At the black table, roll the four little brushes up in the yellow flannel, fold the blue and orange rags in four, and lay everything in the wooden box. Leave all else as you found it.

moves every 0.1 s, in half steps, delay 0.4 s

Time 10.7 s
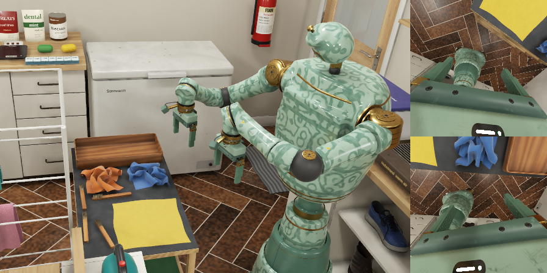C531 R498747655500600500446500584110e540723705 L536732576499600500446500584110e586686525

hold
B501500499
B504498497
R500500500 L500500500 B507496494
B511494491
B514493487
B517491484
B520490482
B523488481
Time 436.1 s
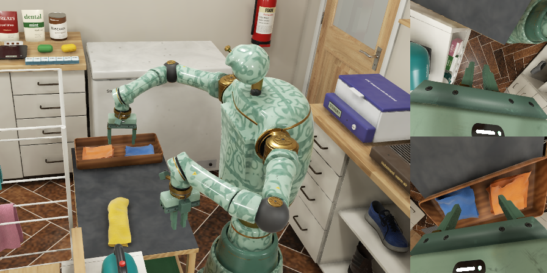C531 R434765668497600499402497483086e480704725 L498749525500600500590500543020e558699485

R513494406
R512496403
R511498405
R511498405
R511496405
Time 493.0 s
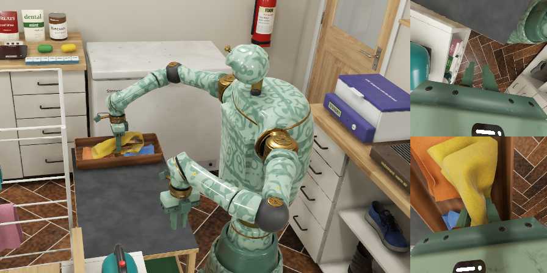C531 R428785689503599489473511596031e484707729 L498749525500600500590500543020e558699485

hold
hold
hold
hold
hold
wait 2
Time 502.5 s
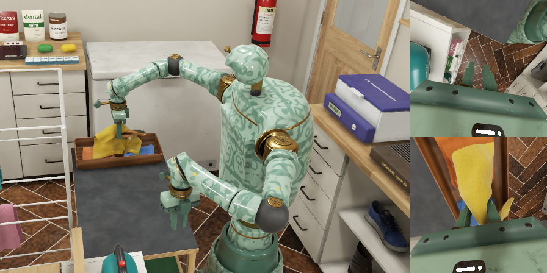C531 R429765683501600496472504596032e484698730 L498749525500600500590500543020e558700485

R507472483
R506472487502500501500
R505472489
R505472489
R505470489
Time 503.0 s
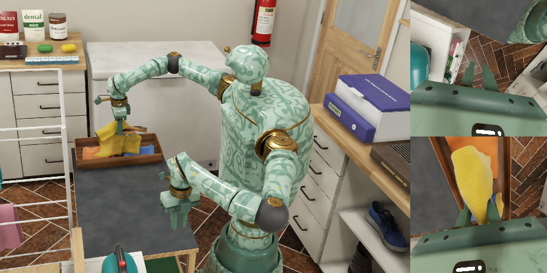C531 R431757679500600499473501596032e483695728 L498749525500600500590500543020e558700485

R506468492
R506468492
R506468492
R506472492
R505474493
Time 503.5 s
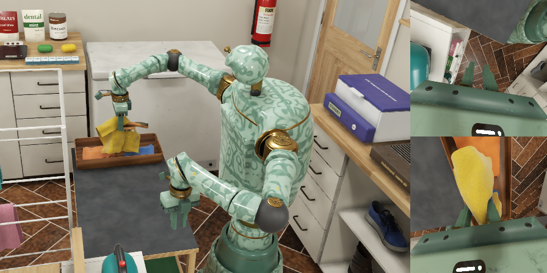C531 R432750675500600500473500596032e482692727 L498749525500600500590500543020e558700485

R503480495
R502484497
R501490498
hold
hold
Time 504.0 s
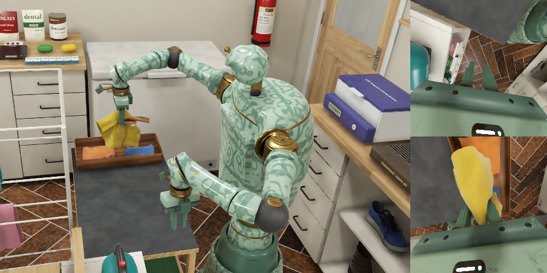C531 R433742673500600500472500596032e482688726 L498749525500600500590500543020e558700485

hold
hold
hold
hold
hold
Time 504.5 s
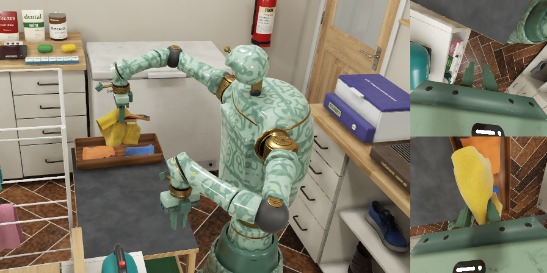C531 R433740673500600500472500596032e482688726 L498749525500600500590500543020e558700485

hold
hold
hold
hold
hold
